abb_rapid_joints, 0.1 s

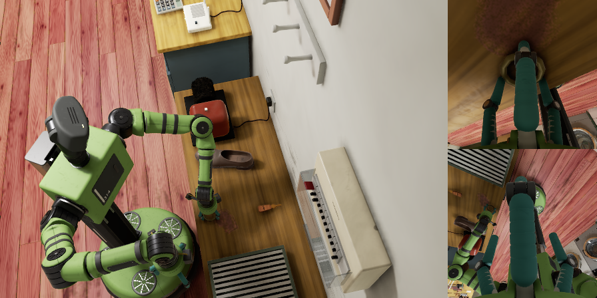R joints 137 30 -123 72 -51 98 -147, 507 -213 1248, 0 0 -100, 0 -100 0, 102. L joints 73 32 -125 94 -113 49 -81, 394 166 710, 0 0 -100, 40 -92 0, 66. Torso joints 769. Camera 851 -426 2498, -25 45 -86, 92 37 -8
T_ROB_R: MoveAbsJ [137.4,30.0,-122.5,72.0,-51.0,98.4,-146.9], vmax, fine, tool0;
T_ROB_R: g_MoveTo 101.9;
T_ROB_L: MoveAbsJ [72.7,32.4,-125.4,94.2,-113.4,48.5,-81.1], vmax, fine, tool0;
T_ROB_L: g_MoveTo 66.3;
Set_torso [769.1];

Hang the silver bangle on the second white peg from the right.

T_ROB_L: MoveAbsJ [73.9,33.0,-125.2,95.8,-113.0,49.4,-80.9], vmax, fine, tool0;
T_ROB_L: g_MoveTo 56.6;
